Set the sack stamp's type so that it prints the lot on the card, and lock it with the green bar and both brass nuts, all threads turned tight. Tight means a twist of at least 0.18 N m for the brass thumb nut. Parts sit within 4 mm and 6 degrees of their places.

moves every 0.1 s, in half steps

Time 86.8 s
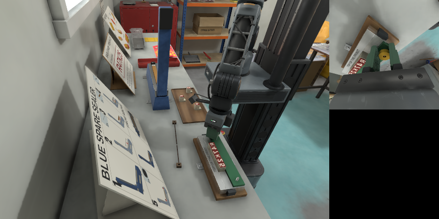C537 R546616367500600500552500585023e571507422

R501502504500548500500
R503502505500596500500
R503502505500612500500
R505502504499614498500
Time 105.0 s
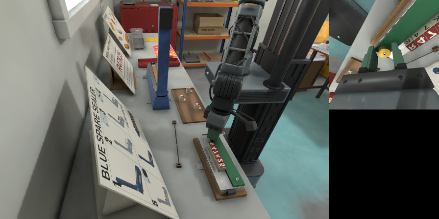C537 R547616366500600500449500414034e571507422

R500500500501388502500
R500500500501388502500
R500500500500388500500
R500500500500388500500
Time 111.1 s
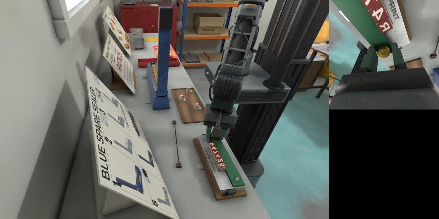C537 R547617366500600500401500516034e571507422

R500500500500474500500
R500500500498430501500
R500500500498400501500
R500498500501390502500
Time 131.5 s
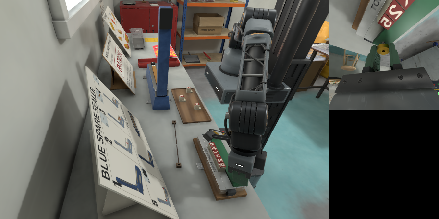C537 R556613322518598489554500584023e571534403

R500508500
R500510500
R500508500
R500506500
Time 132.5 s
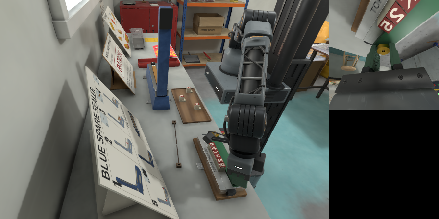C537 R556615322518598489554500584025e571535403

hold
hold
R501500502502500503500
R497500502509500513500
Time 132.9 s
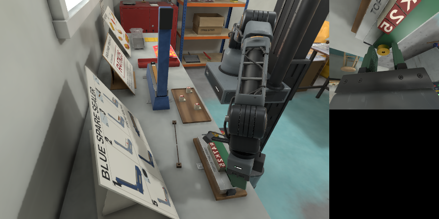C537 R556616323516598490554500584034e571535403

R493500504513500520500
R492502506514500524500
R495502506512484521500
R497500502505444511500
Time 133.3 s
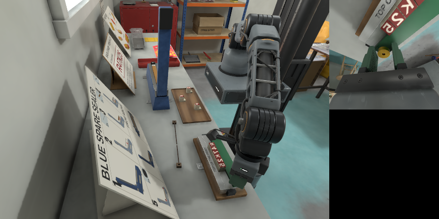C537 R554616324500600500545500590034e574538401

R498500501501410504500
R498500501499398503500
R502498499500396500500
R502500499500396500500
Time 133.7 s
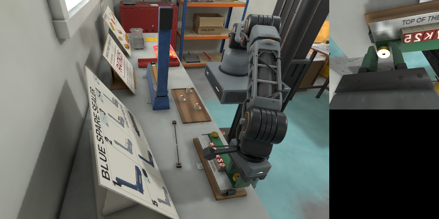C537 R554616324500600500471500596034e575538401

R500500500500394500500
R498500501500396500500
R500500500500412500466
R500500500500452500500
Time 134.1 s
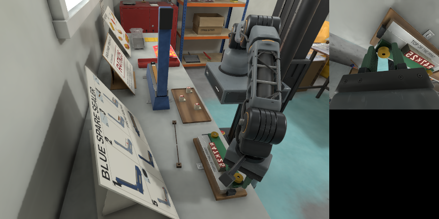C537 R554616324500600500417500555034e574538401

hold
hold
hold
hold
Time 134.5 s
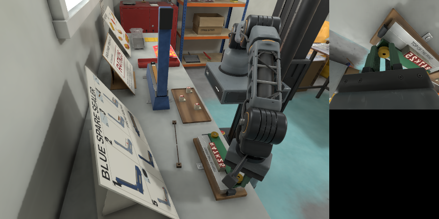C537 R554616324500600500416500554023e575538401

R499500503500518500500
R501500502500560500500
R501500502500596500500
R501500502500610500500
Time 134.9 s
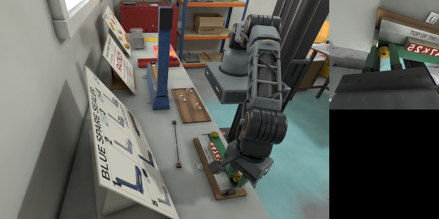C537 R554616324500600500444500583023e575538401

R499500503500612500500
R499500503500614500500
R499500503499614498500
R499500503499614498500
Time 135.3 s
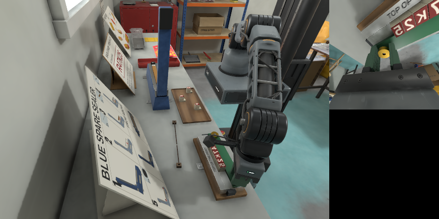C537 R554616324500600500534500594023e575538401

R499500503502614499500
R499500503502614499500
R499500503499612498500
R499500503501612497500
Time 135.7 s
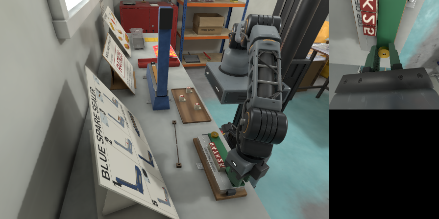C537 R554616323500600500593500537023e575538401

R499500503501614497500
R499500503502614499500
R499500503502614499500
R499500503501614497500
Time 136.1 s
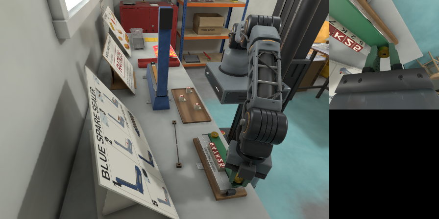C537 R554616324499600500590501455023e575538401

R499500503499614498500
R499500503499616498500
R501500502501614497500
R501500502501612497500
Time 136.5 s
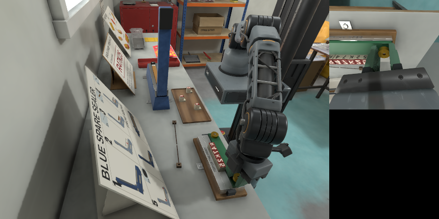C537 R554616324500600500536500407023e575538401

R501500502499614498500
R501500502499614498500
R501500502499614498500
R501500502499612498500
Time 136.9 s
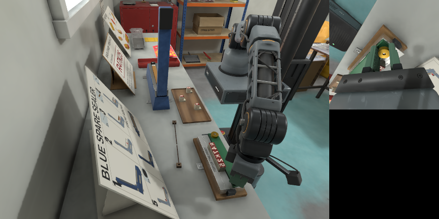C537 R554616324500600500444500417023e575538401

R501500502499610498500
R499500503499612498500
R499500503502596499500
R499500503502552499500
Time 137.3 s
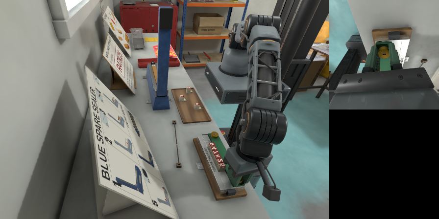C537 R554616324500600500403500476023e575538401

hold
R501500502500502500500
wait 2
R500500500500500500500
hold
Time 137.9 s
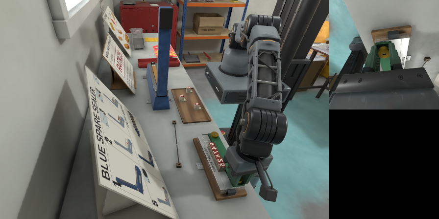C537 R554616324500600500402500479023e575538401

hold
hold
R500500500500500500511
hold
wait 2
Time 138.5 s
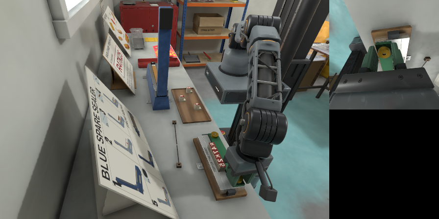C537 R554616324500600500402500479034e575538401

R500498500500488500500
R499498503500448500500
R499500503500408500500
R500500500500390500500
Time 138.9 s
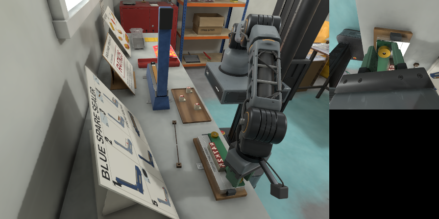C537 R554616324500600500416500445034e575538401

R500500500500388500500
R500500500500388500500
R500500500500388500500
R500500500500386500500
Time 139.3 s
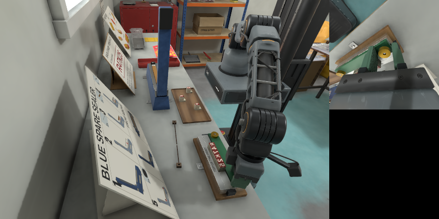C537 R554616324500600500485500401034e574538401

R500500500498388501500
R500498500498388501500
R500498500501386502500
R500500500501388502500
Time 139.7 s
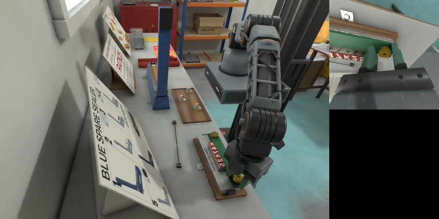C537 R554616324500600500565500424034e575538401

R501502502500388500500
R499500503500388500500
R498498501498388501500
R500500500498390501500
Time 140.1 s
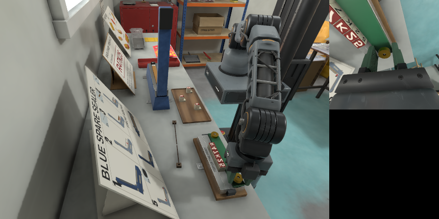C537 R554616324500600500599500488034e574538401

R500500500501388502500
R500500500501388502500
R500500500500390500500
R500500500500390500500
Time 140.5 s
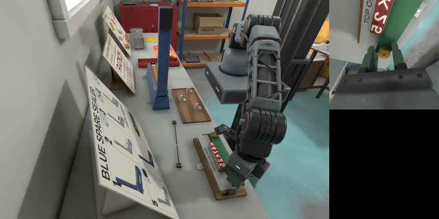C537 R554616324500600500568500573034e574538401

R500500500500386500500
R500500500498386501500
R500498500498390501500
R500498500501390502500
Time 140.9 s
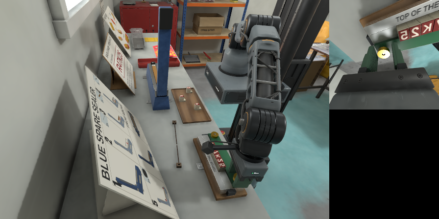C537 R554616324500600500490500600034e574538401

R500500500501388502500
R500500500500390500500
R501500502500400500466
R500500500500440500500
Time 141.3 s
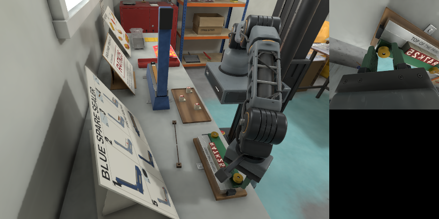C537 R554616324500600500426500568034e575538401

R500500500
R498500501500498500500
hold
hold
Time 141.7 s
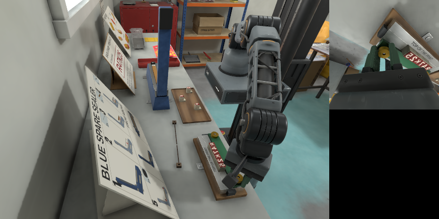C537 R554616324500600501416500554024e575539401

hold
hold
R500498500500510500500
R500498500500552500500
R500498500500592500500
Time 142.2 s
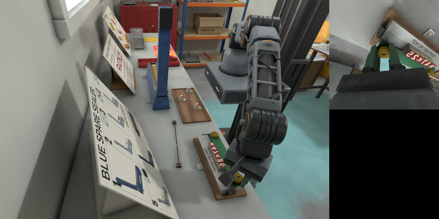C537 R554616324500600500426500567023e575539401

R498498501500608500500
R498498501500612500500
R498498501500612500500
R498498501499612498500
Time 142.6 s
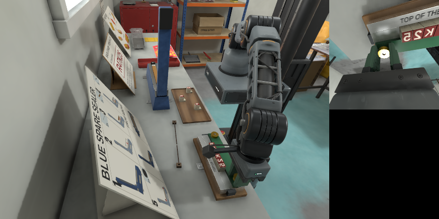C537 R554616324500600500489500599023e575539401

R499498503499612498500
R499498503500612500500
R499498503500612500500
R499498503500612500500
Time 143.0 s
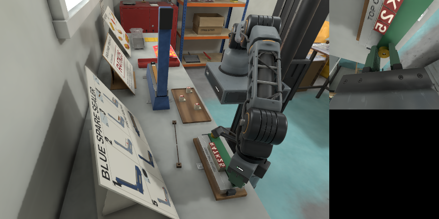C537 R554616323500600500574500567023e575538401

R499498503502612499500
R499498503501612497500
R499498503499612498500
R499498503500612500500
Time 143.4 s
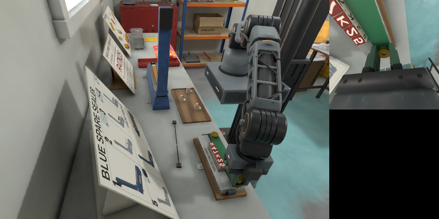C537 R554616323500600500599500488023e575538401

R499498503502612499500
R499498503501612497500
R499498503499614498500
R499498503499612498500
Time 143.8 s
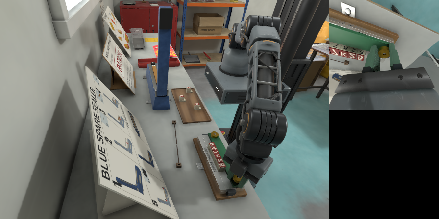C537 R554616323499600500557500418023e575538401

R499500503499612498500
R501500502499612498500
R501498502499612498500
R501498502499610498500
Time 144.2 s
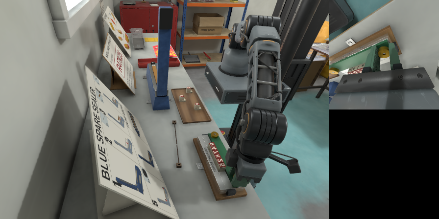C537 R554616324499600500477500403023e575538401

R501498502499614498500
R501498502499612498500
R501498502499610498500
R501500502499600498500
